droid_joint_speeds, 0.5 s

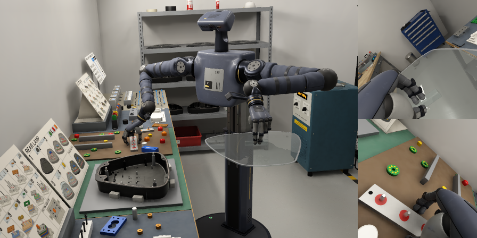R joints 3 83 -49 129 12 -68 108, 356 -400 25, 0 0 -100, 79 -61 0, 49, tips 15 15 125, 24 79 125, 7 79 125, -10 40 66, -21 39 60. L joints 51 91 -54 135 40 -88 92, 429 446 247, 13 14 -98, -68 -71 -19, 7, tips 16 -35 124, 24 -58 125, 7 -57 126, -10 -43 56, -22 -42 51. Torso joints 795. Base. Camera 1560 1123 734, -69 -66 -29, -68 73 -4

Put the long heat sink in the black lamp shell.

[0.00, 0.00, 0.00, 0.00, 0.00, 0.00, 0.00, 0.61, 0.000, 0.012, -0.002, 0.000, -0.014, 0.000, -0.002, -0.013, 0.000, 0.000, 0.000, 0.000, 0.000, 0.000, 0.000, 0.00, 0.00, 0.00, 0.00, 0.00, 0.00, 0.00, 1.00, 0.000, 0.000, 0.000, 0.000, 0.000, 0.000, 0.000, 0.000, 0.000, 0.000, 0.000, 0.000, 0.000, 0.000, 0.000, 0.000, 0.000, 0.000, 0.000]
